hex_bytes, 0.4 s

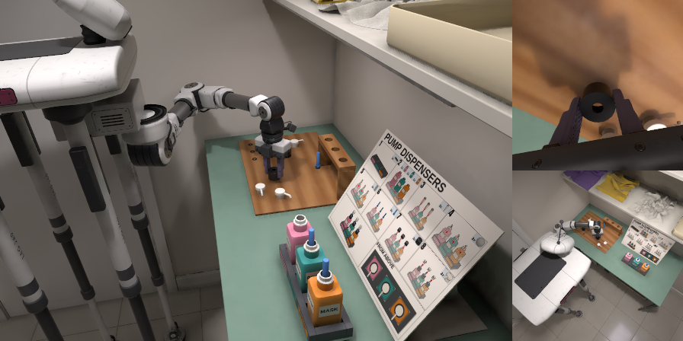R 17 661 1083, 0 100 0, 80 0 -60, 40. Base. Camera 703, -3 52 86, 100 6 0

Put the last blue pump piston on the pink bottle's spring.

8037F7849800800800BCB800800800
